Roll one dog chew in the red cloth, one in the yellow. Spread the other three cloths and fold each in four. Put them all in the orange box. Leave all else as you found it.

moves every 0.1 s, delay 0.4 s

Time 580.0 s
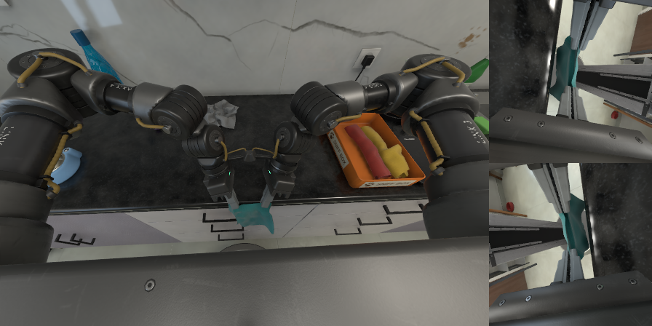C556 R518618296474588460489539591003e597549334 L497618295530587462498461408001e416544328 E497556

R499505527505501499500 L497505528505500500500
R499505528505500499500 L497505529505499501500
R499505529505501500500 L497505529505499501500
R500504528505501500500 L498505528505499501500
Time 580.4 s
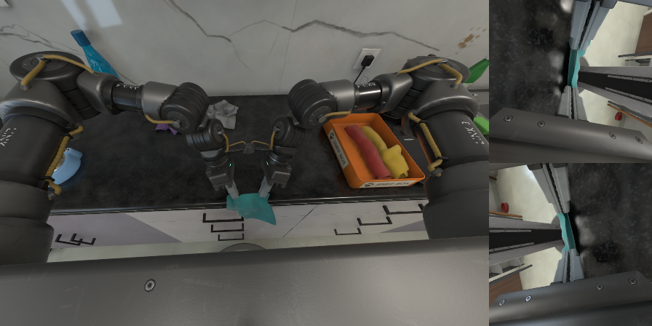C556 R518622306473589463490536593003e597549333 L497622305530589466499464407001e416545328 E497556

R500504527506501500500 L498504528505500501500
R500504525506500499500 L498504527506500501500
R499504525505501499500 L497504526506499501500
R499503525505501500500 L497504525506499501500
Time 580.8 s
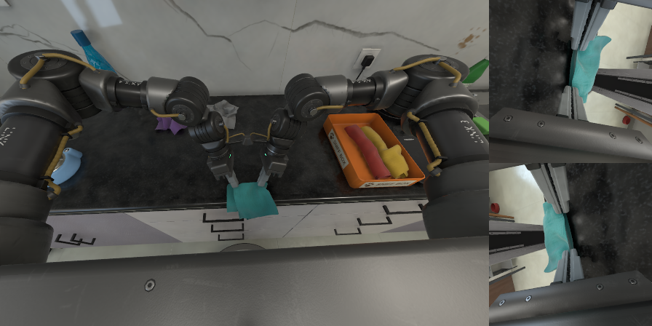C556 R517624317473591469491530595003e596549334 L496623315530591472500470405001e416544328 E497556

R499503525505501500500 L498504525505499501500e503494501
R500503523506501500500 L499503524505499501500
R500503521505501500500 L498503522505499501500
R500503518505500500500e498496501 L498502519505499501500
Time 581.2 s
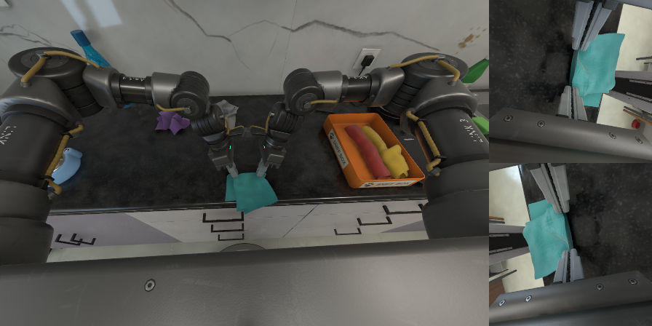C556 R517625327473593475492524597003e595548334 L496625326530593478501477403001e417544328 E497556

R499503514e497495502 L498502515504500501500
R500502508502500500500 L498502509
L499501504501500500500
R501500501
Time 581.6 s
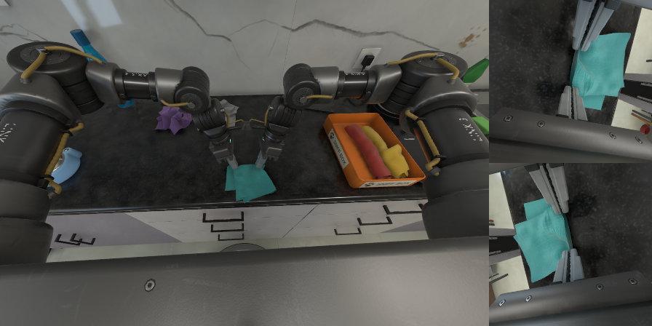C556 R516626335472594481493517598003e594547334 L495626334530594484503483402001e418542328 E497556

R500500500
hold
R500500500501500499506 L499500500500500501510
L499500500500500500507
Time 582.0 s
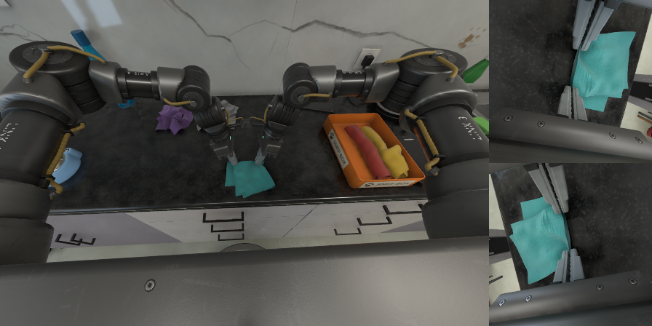C556 R516626338472594484492515599003e594546334 L495626337530595487503485401001e419542328 E497556

R500500500500500500515 L499500501500500500512
R499500501500500500500
R499499501501500500508 L500499501501500500519
R499499501 L500499501
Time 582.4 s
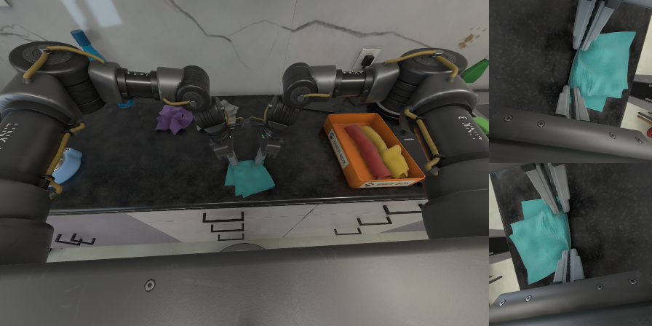C556 R516626339472595484493514599008e593546334 L495626338529595487503485401011e419542328 E497556

R500498501501501500506 L499498501501500500506
R500496502 L498495501
R502493502501500499505 L497491501501500501505
R503489501502500498500 L496486501502500502500
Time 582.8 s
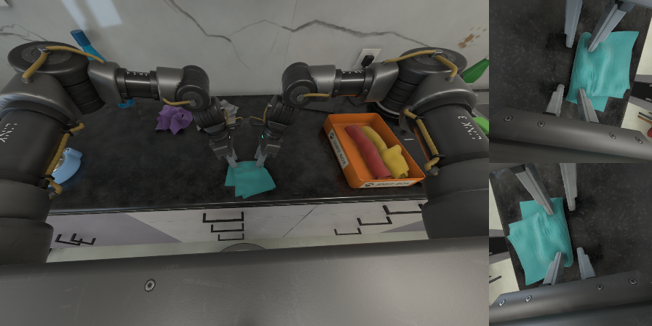C556 R516626339472595485492514599026e593546334 L495626338529595488503486401026e418542328 E497556

R505484501503500498500 L495482501503500503500
R506482501503500497500 L494482501503499503500
R509482501503500497500 L494486500503499504500
R515484499503500495500 L494493496503500505500
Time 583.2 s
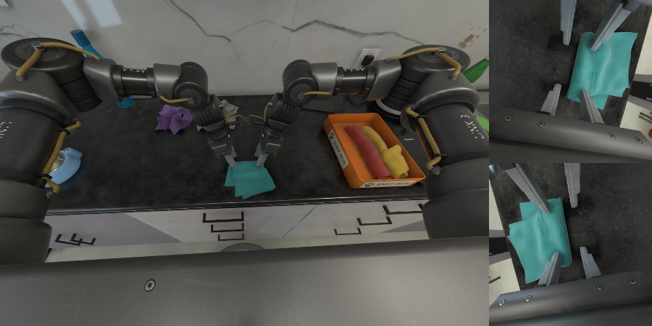C556 R517624340473595486493512599037e593544334 L494623338528595489503488401037e418539328 E497556

R524484497504500495503e512476493 L495499491503500506503
R538484494504500493500e519470489 L496503485503500507500
R549484492504500492500e528470485 L496505479503500509500
R555484490504500492500e531466480 L496506475503500510500
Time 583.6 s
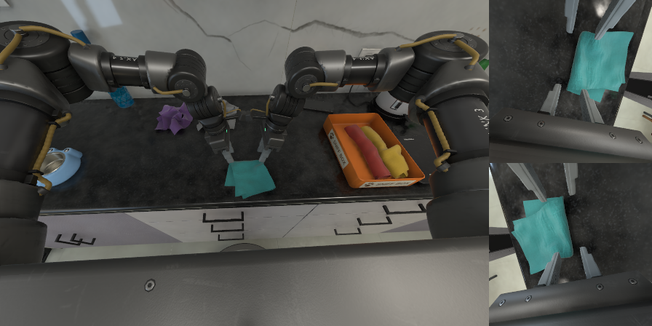C556 R520617340477597491494508599037e595538334 L492618338524597493504492400037e418534327 E497556

R556486489504500492500e531470478 L496507474503500510500
R550488491503500493500e528477479 L497506477503500508500
R541490492502500493500e521483483 L498505482502500507500
R524493496e512487489 L498503489
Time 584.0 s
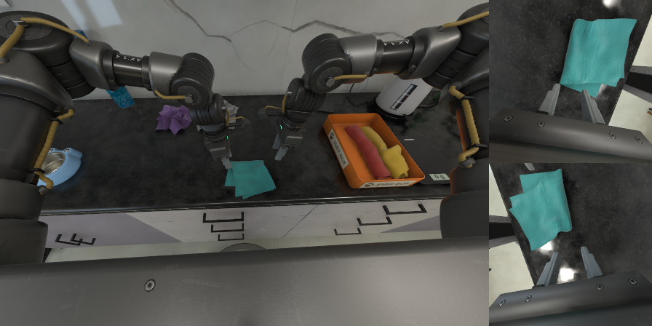C556 R537611337487599497495503600040e604527328 L490620331513599497505497400040e424532328 E497556

R510497498
L499500500500500500500
hold
L500500500
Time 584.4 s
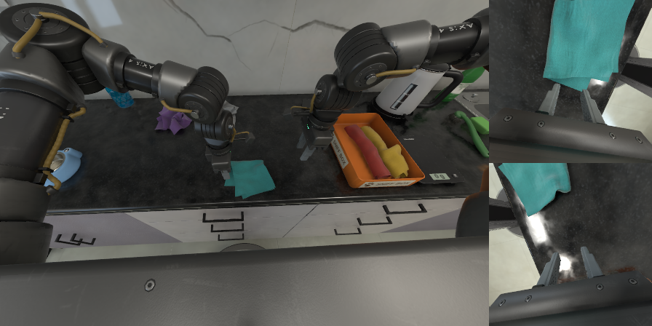C556 R553607334495600500495499600040e613518321 L489621324503600500505500400040e430530328 E497556

L501502499500502501500
L502506497500505501500
L502511497500507502500
L502513497500507502500
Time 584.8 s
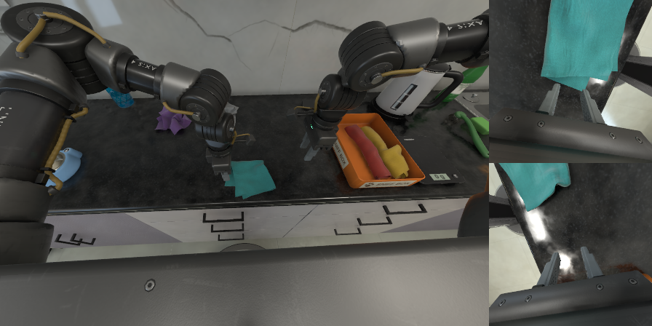C556 R554607334495600500495500600040e614518321 L489622324503600500505500400040e430530328 E497556

L502512497500506502500
L501510498500504501500
L501507499500503500500
L500506499
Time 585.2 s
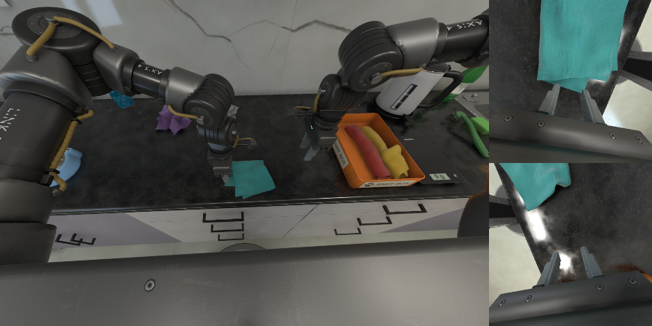C556 R554607334495600500495500600040e614518321 L489625323501600500498500400040e433532329 E497556

L500504499500501500500
hold
hold
L500500500500500500497
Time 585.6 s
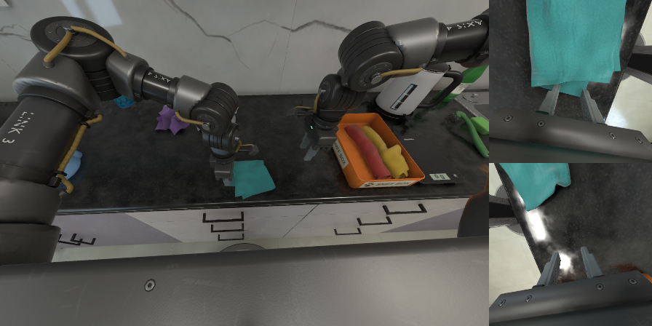C556 R554607334495600500495500600040e613518321 L490628322500600500493500400040e435535329 E497556

L500500500500500500496
L500500500500500500509
hold
hold
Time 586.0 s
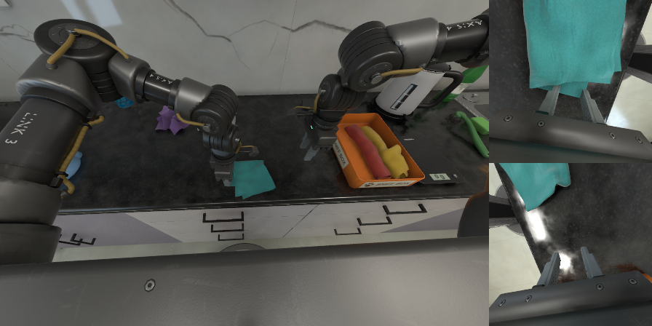C556 R554607334495600500495500600040e613518321 L490629322500600500493500400040e435535329 E497556

L500501500
L500502500
L500503500
L500504500
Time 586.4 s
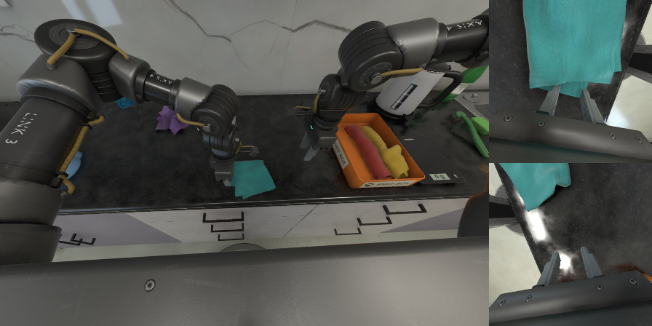C556 R554607334495600500495500600040e613518321 L490629322500600500493500400039e435535330 E497556

hold
hold
L500504500500500500495
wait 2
L500503500
L500503500500500500495
hold
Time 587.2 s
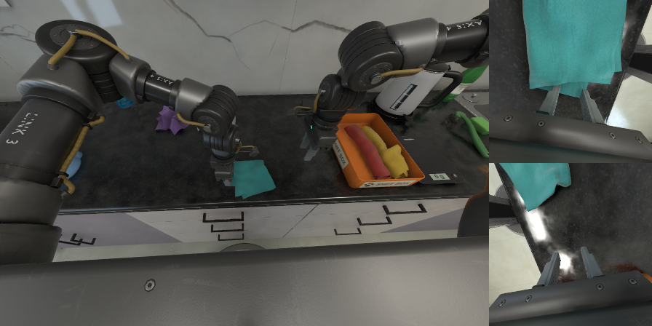C556 R554607334495600500495500600040e613518321 L490629322500600500493500400037e435536330 E497556

hold
hold
L499504500500500500496
hold
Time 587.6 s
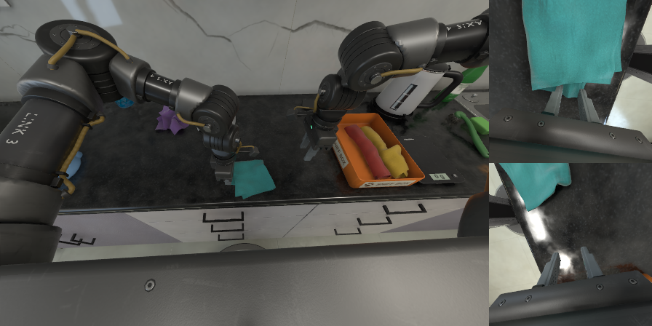C556 R554607334495600500495500600040e613518321 L490629322500600500493500400029e435535330 E497556

hold
L499503500
L499503500500500500495
hold
L500504500
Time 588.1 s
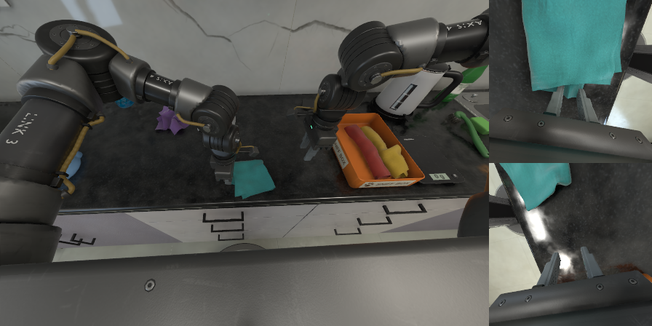C556 R554607334495600500495500600040e613518321 L490629322500600501493501400025e435536330 E497556

hold
L499503500499500501495
hold
L499504500500500500500
hold
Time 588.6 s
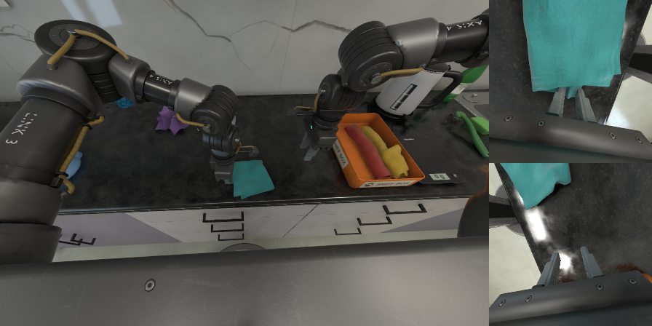C556 R554607334495600500495500600040e613518321 L490629322500600501493501400021e435536330 E497556

L499504500500500500496
hold
hold
hold
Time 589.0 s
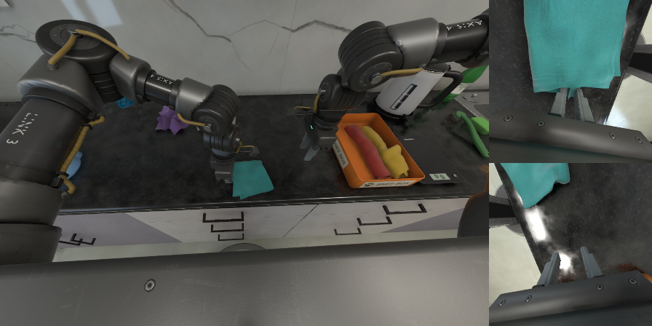C556 R554607334495600500495500600040e613518321 L490629322500600500492500400016e435536330 E497556

L499503500500500500494
L500503500500500500494
L500504499
hold
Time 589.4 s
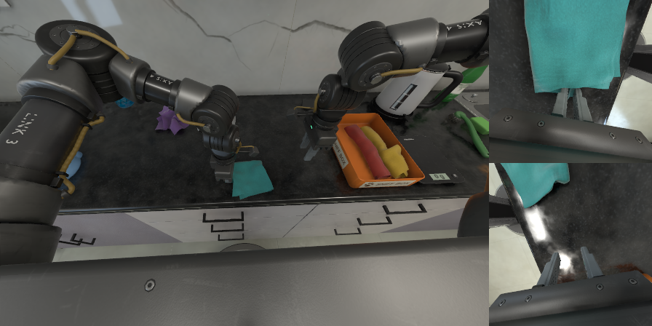C556 R554607334495600500495500600040e613518321 L490629322500600500492500400012e435536330 E497556

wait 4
L500503500
hold
hold
L499504499
hold
hold
hold
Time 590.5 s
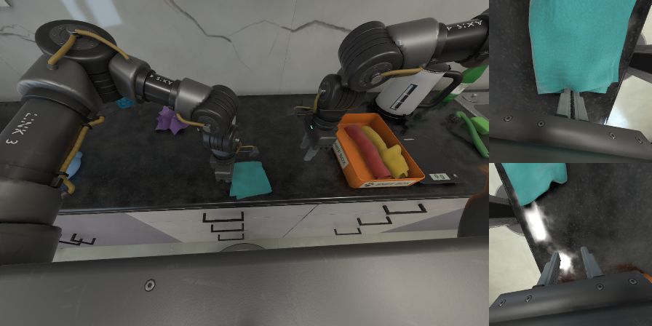C556 R554607334495600500495500600040e613518321 L490629322500600501492501400003e435536330 E497556

hold
hold
hold
hold
hold
hold
L500503500
hold
L500504499
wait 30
L500494501e502488498
L499487501499499500500e502477496
L499479502499498500495e499474495
L499475501e499476494
L499472502500498500500e497478494
L500469503
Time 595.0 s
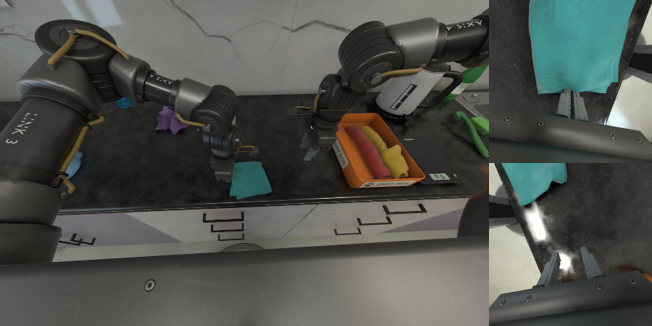C556 R554607334495600500495500600040e614518321 L490628322500600500492500400003e435531329 E497556

L500467504500498500500
L500467503
L500464504500498501500
L502461504500498500500
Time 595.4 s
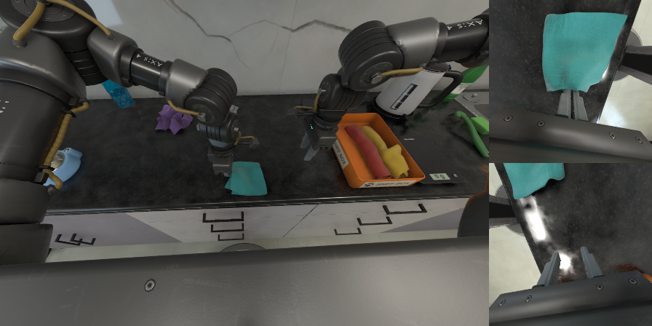C556 R554607334495600500495500600040e613518321 L490618323500600500495500400002e434522327 E497556

L505457506500498500500e502461483
L506455506500498500500e505457479
L508453507500498500500e506460479
L508453506500498500500
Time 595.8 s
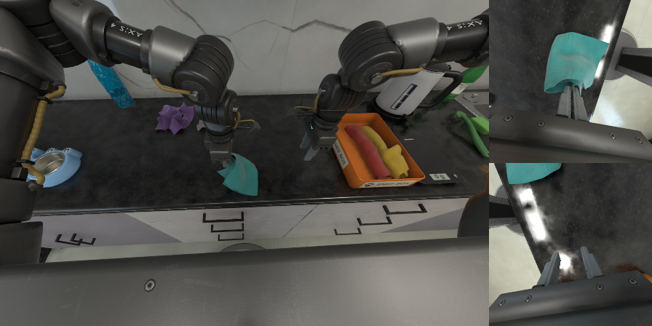C556 R554607334495600500495500600040e614518321 L490604325500600500497500400002e432513323 E497556

L508453507500498500500e507470481
L506455507500498500500e509466476
L505456506500498500500e509467475
L504457504500498500500e508473477
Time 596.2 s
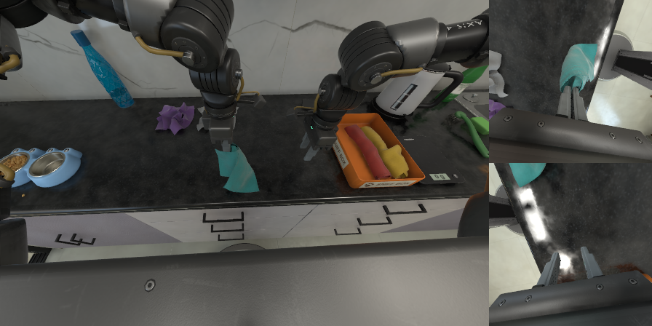C556 R554607334495600500495500600040e613518321 L492587327500600500500500400002e434498316 E497556

L504457504e509477479
L504458504500498500500e511475475
L503459504e513473472
L503462503e514477474
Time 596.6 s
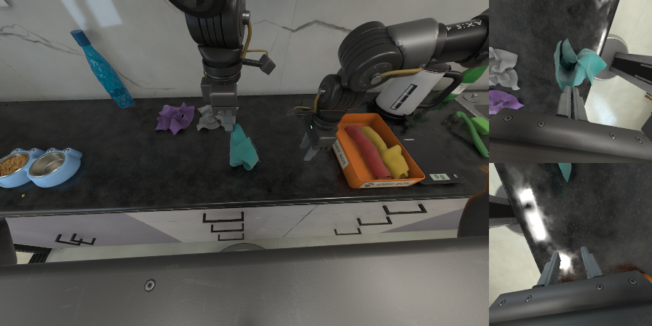C556 R554607334495600500495500600040e613518321 L495569329500600500502500400002e437486306 E497556

L503468503500499500500
L502475503
L501486502
L500494501
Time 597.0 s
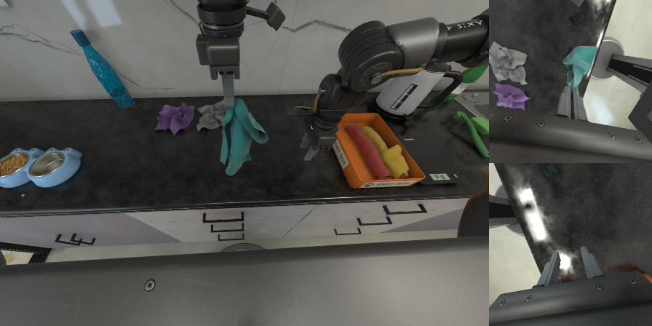C556 R554607334495600500495500600040e613518321 L496553331500600499504499400002e441476296 E497556

hold
hold
hold
hold
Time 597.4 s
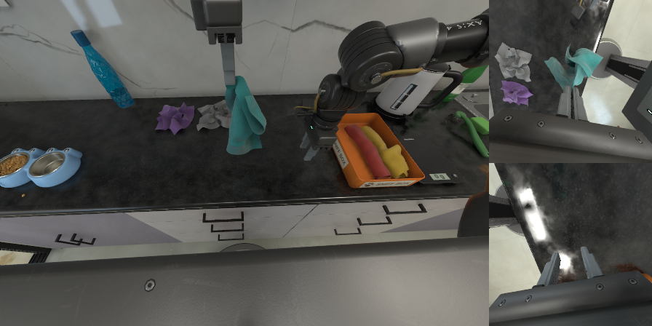C556 R554607334495600500495500600040e613518321 L497544332500600499505499400002e444473293 E497556

L499500500
hold
hold
hold
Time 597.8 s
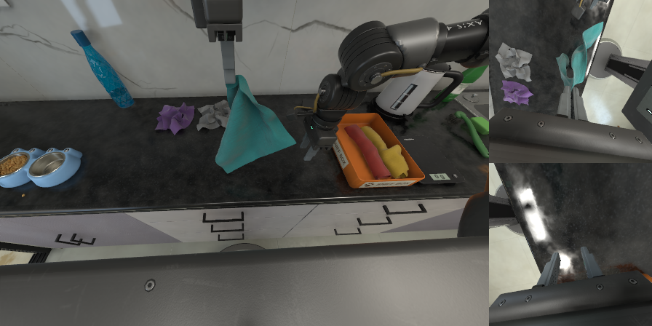C556 R554607334495600500495500600040e613518321 L497544332500600499505499400002e444473293 E497556

hold
hold
hold
hold
